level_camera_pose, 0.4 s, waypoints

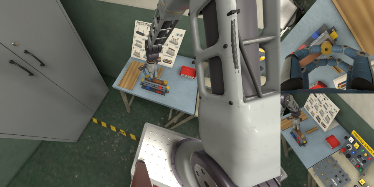R 69 584 472, 0 100 0, -51 0 86, 23, tips 19 -20 131, 18 18 130, -18 7 125, -18 -7 125. Camera 1502, 0 88 48, 100 0 0
R517646368500600500449500586023t500500500i500500500m500500500r500500500

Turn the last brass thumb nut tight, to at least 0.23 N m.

R518646364500600500539500592009t500510495i500486494m500499500r500501500
